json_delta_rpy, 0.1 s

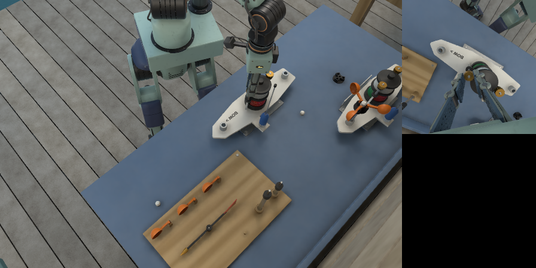R 326 168 178, 0 1 -100, -94 34 0, 23. Base. Camera 852 -168 1004, -45 15 -88, 31 95 0

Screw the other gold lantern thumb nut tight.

{"arm": {"grip": 0.28}}
